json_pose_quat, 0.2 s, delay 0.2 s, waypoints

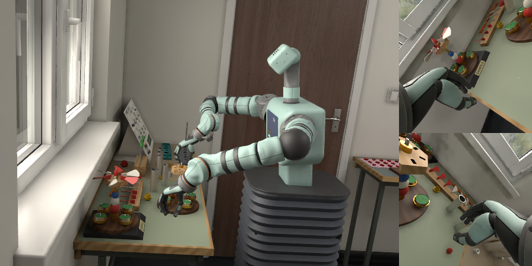R 448 -108 141, 1 1 -100, 100 -2 1, 30, tips 12 18 104, 20 61 105, 6 61 105. L 499 377 113, 0 0 -100, -91 43 0, 19, tips 13 -24 105, 20 -55 105, 5 -55 105. Base. Camera 532 1634 689, -8 -97 -23, -99 6 9
{"right": {"position": [0.448, -0.108, 0.141], "rotation": [0.001, 0.715, 0.699, 0.007], "gripper": 0.030, "thumb": [0.012, 0.018, 0.104], "index": [0.020, 0.061, 0.105], "middle": [0.006, 0.061, 0.105]}, "left": {"position": [0.499, 0.377, 0.113], "rotation": [0.002, -0.536, 0.844, 0.001], "gripper": 0.019, "thumb": [0.013, -0.024, 0.105], "index": [0.020, -0.055, 0.105], "middle": [0.005, -0.055, 0.105]}, "base": [0.000, 0.000, 0.000]}

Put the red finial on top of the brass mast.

{"right": {"position": [0.445, -0.164, 0.072], "rotation": [0.001, 0.725, 0.688, 0.013], "thumb": [0.013, 0.018, 0.104]}, "left": {"rotation": [0.002, -0.535, 0.845, 0.001], "index": [0.020, -0.055, 0.106]}, "base": [0.000, 0.000, 0.001]}
